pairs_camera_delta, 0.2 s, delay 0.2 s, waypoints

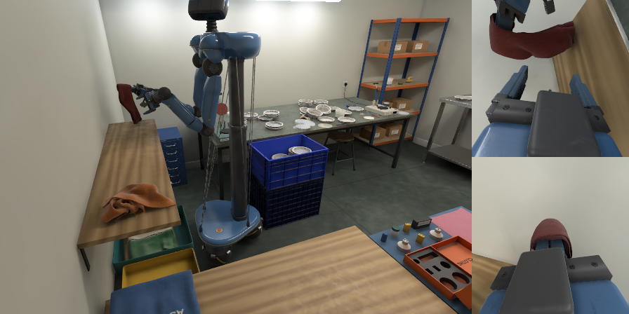R -712 -439 1645, -72 0 -70, -62 -46 64, 8. L -569 -314 1573, -77 17 62, 37 91 21, 87. Base. Camera 1676, -2 -90 -44

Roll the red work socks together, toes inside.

R: position x=+1 y=+7 z=+2 rotation rx=-9.7 ry=-1.1 rz=-10.5 grip=-7 | L: position x=+1 y=-1 z=+0 rotation rx=+0.1 ry=-0.1 rz=-0.7 | base forward=+0 left=+0 turn_left=+0.0
